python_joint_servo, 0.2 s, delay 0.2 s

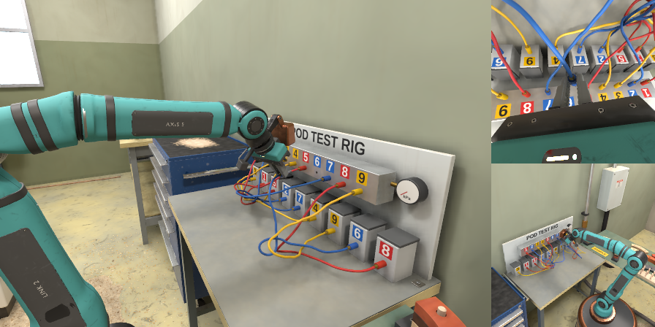R joints 17 -19 114 13 48 -20, 583 -120 215, 62 -2 -78, 3 100 0, 14. Camera -61 -607 479, 68 68 -28, 70 -71 -2
arm.servo_j([0.292, -0.333, 1.998, 0.219, 0.829, -0.352])
arm.gripper.move(0.014)

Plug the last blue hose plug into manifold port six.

arm.servo_j([0.200, -0.226, 1.945, -0.133, 0.746, 0.201])
arm.gripper.move(0.000)
